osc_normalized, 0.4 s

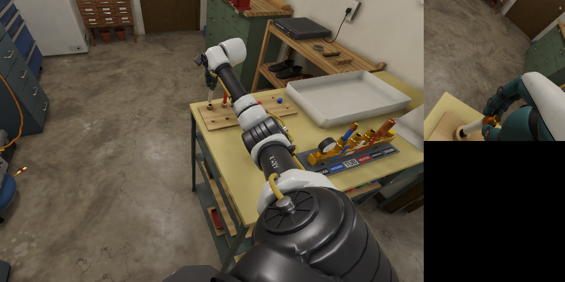R 562 -659 135, 6 -4 -100, 86 -50 7, 11, tips 15 32 124, 24 57 125, 7 60 126, -10 40 61, -21 40 54. Base. Head -50 44. Camera 103 -69 605, 40 -55 -73, -76 -64 6

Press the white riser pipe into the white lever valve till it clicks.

[0.028, -0.036, 0.447, 0.006, 0.001, -0.002, 1.00, 0.000, 0.000, 0.000, 0.000, 0.000, 0.000, 0.000, 0.000, 0.000, 0.001, 0.002, -0.015, -0.004, -0.001, -0.009, 0.000, 0.000, 0.000, 0.000, 0.000]
